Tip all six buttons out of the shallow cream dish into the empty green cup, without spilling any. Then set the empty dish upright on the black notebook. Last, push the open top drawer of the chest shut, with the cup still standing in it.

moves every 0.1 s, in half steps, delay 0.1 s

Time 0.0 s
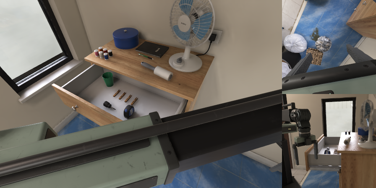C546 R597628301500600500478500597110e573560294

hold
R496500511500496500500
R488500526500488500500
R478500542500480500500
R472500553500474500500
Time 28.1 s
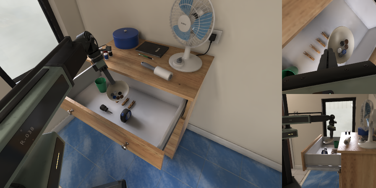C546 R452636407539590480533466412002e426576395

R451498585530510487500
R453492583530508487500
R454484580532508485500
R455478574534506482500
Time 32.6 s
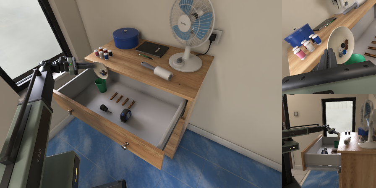C546 R415634450587527541534526410002e365616399

hold
R500500500504500501500
R500500498507500503500
R499500496509500503500
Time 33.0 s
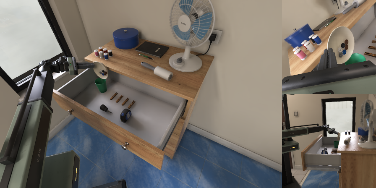C546 R415634450587527541534528410002e365615399

R497500494511500504500
R497500494515502506500
R499500492517502507500
R499502492518500509500
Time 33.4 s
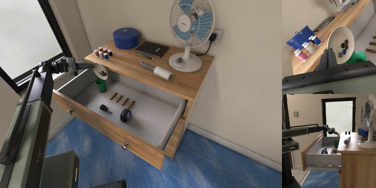C546 R414634449586527543531538413002e365615397

R498500490520500509500
R498496490519500507500
R498494490517500505500
R498494490515498506500
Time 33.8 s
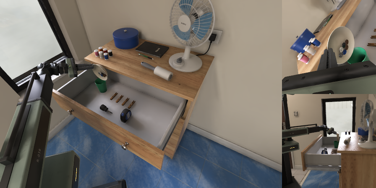C546 R414633447584527547528552419002e366615393

R499496492513498504500
R499496494509500503500
R499498496506500501500
R500498498
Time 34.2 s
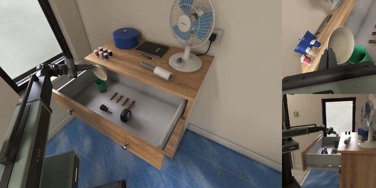C546 R414633446583526549527559424002e366615389

R500498500502500500500
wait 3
R500498500
R500492500e500492498
R500482500e500482498
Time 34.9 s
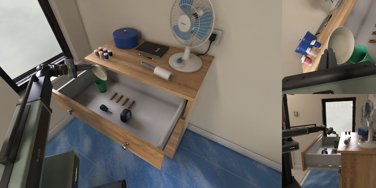C546 R414632446583525550527560425002e367615388

R500472500e500472498
R500464500e500464498
R500454500e500460498
R500446498e500456498
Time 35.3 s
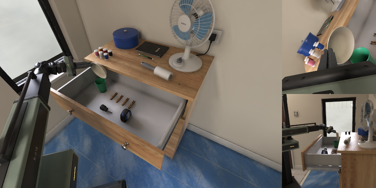C546 R414627446583525550527560425002e366610388

R500442500e500456498
R500446500e500456498
R500448500e500456498
R500450500e500456498
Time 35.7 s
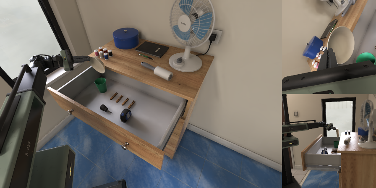C546 R414616446583524550528561425002e366600388

R500452500e500456498
R500452500e502456498
R502448500e500456498
R502448500e500456498
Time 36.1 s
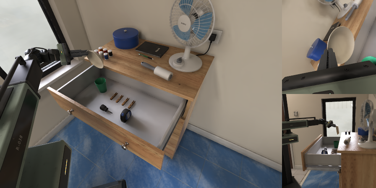C546 R414606446583524550527561425002e366590388

R500450500e500456498
R500450500e500456498
R500450500e500456498
R500452500e500456498
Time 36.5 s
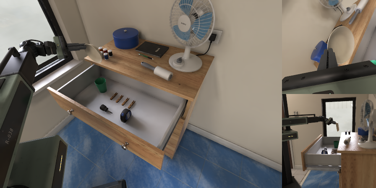C546 R414596446583523550528561425002e366580388

R500450500e500456498
R500452500e500456498
R500452500e500456498
R500450500e500456498
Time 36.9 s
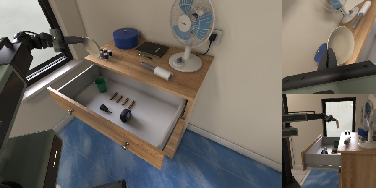C546 R414586446583524550528561425002e366570388

R500450500e500456498
R500450500e500456498
R500452498e500456498
R500456498e502456498
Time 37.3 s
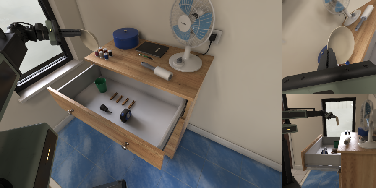C546 R414576446583524550528561425002e366560388

R500466500e502460500
R502476502e502472500
R502486500e502486500
hold
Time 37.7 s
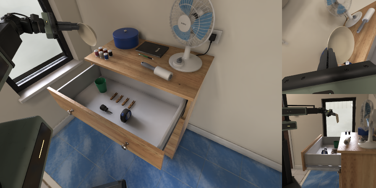C546 R414569446583525550527560425002e367552388

hold
hold
hold
R508506501505502507500
R518516499510506515500
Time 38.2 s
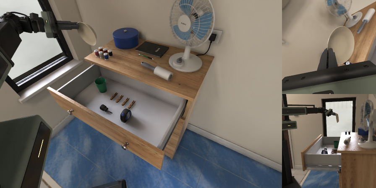C546 R414568445583525550527560425002e367551388

R526522500515508520500
R532526499518510523500
R540530498523514529500
R548536496528518534500
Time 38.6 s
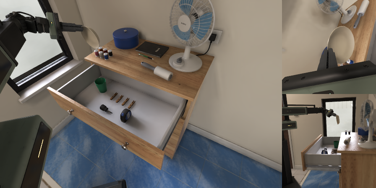C546 R419572445582532548513571431002e372551389

R554540497528520538500
R554538497528522538500
R552536496530524536500
R554536493530526536500
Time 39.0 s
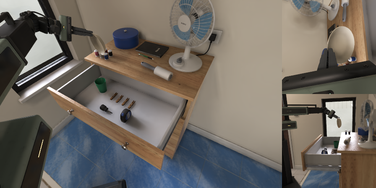C546 R430580445578544544483584448002e383551391

R554534493530526536500
R552532496530528534500
R552532496528528534500
R552530494528528534500
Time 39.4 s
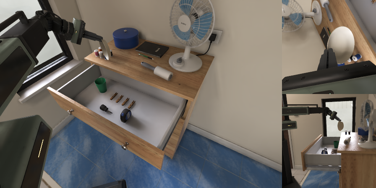C546 R442588444574554540452584474002e396551392

R552528494530530534500
R548526494527530532500
R546526495527532532500
R546524495529532532500
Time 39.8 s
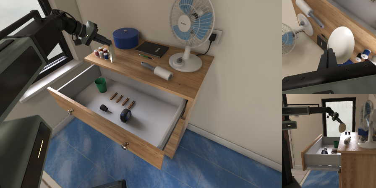C546 R453594443567564537430571505002e409551393

R544522497527532530500
R542520499527534530500
R543520501527534530500
R540518500527534530500
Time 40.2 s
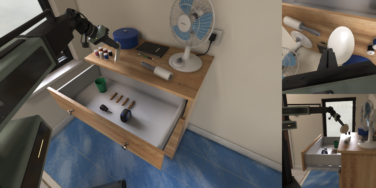C546 R463599442560571535421548537002e421551394

R537516502527534530500
R535514504527534528500
R536514508527536528500
R536512510527536530500
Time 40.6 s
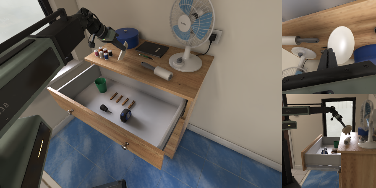C546 R471603443553577536426520564002e432551394

R535512515525534530500
R533510517525534528500
R534508521525536528500
R534506523525536530500
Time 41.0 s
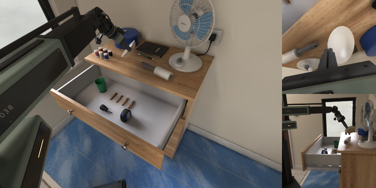C546 R479606446545581538445491583002e444551396

R533504529525536530500
R534502533525536528500
R535502539523536529500
R538500545523536531500
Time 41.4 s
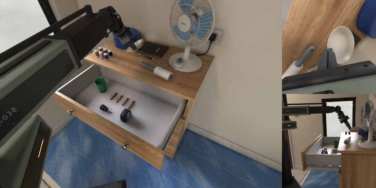C546 R486607453537583542475465591002e455551400

R543500552523534531500
R546498559523536531500
R552496569521534529500
R555494576521532527500
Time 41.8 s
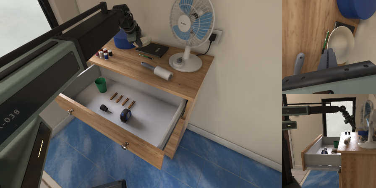C546 R495607464529584547511449585002e468551409

R552494569515526520500
R544494558510518515500
R531496542507510507500
R523498527505504503500
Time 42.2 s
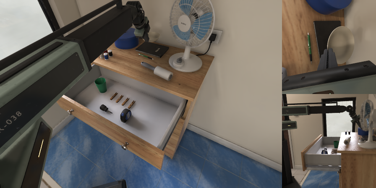C546 R506607479525583550535444575002e480551422

R510498513
hold
hold
hold
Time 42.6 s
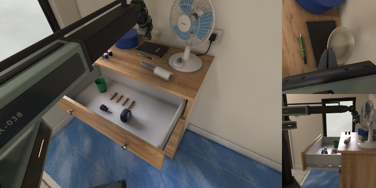C546 R509606483525582551538443573002e483551425

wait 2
R500502500
R500516500e500516500
R500532500e500532500
R500548500e501542504
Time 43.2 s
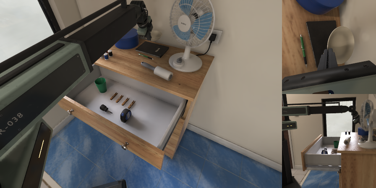C546 R509608483525582551538443573002e483553425

R500556500e503544508
R500556500e503544508
R500552500e500544502
R500546498e498544498
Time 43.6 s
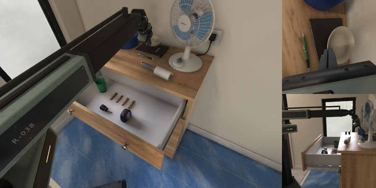C546 R509618483524583550538445574002e484562426

R500534500e497540492
hold
hold
R500496498
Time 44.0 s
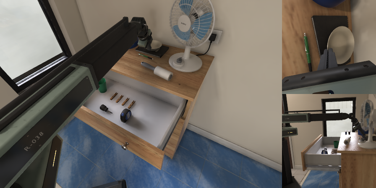C546 R509626483525582551538443573002e483570425

hold
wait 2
R500500500
R500502500
R500506500
